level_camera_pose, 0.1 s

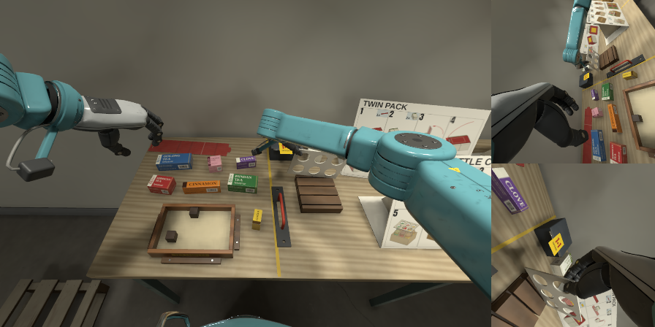R 182 478 493, 59 80 -11, 11 5 99, 0, tips 15 40 124, 24 54 125, 6 54 125. L -217 279 306, -16 94 30, -79 6 -61, 42, tips 15 -18 125, 24 -75 125, 6 -75 125. Base. Head 0 48. Camera 649, 0 74 67, 100 0 0
R545620373559580489511505599000t500500500i500500500m500500500 L446570327484594530421506439042t500500500i500500500m500500500 B500500500 E500500

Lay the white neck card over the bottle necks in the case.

R545618373548586483522507597000t501511496i499496498m499495497 Lm500499500
